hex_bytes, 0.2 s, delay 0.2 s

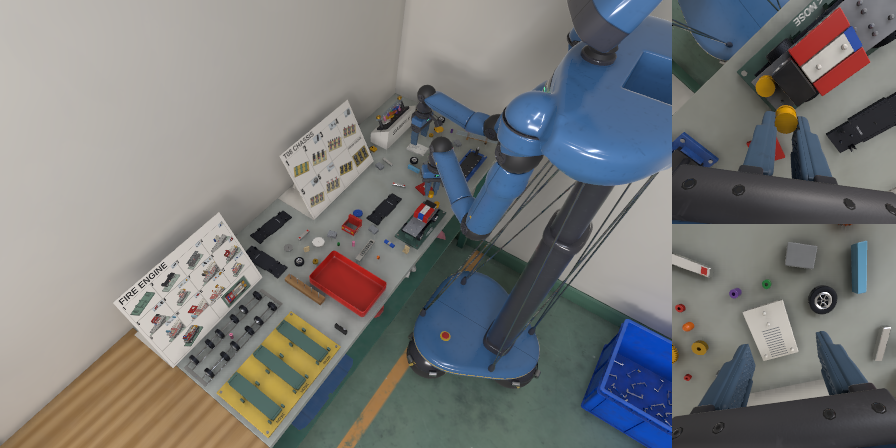R 363 1357 1567, 0 100 0, -66 0 -75, 65. L 366 1328 1224, 0 100 -1, -100 0 -5, 20. Base. Camera 1444, 0 78 62, 100 0 0

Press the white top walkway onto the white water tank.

7E67E48798008008004DE800800800800800800FFF800800800
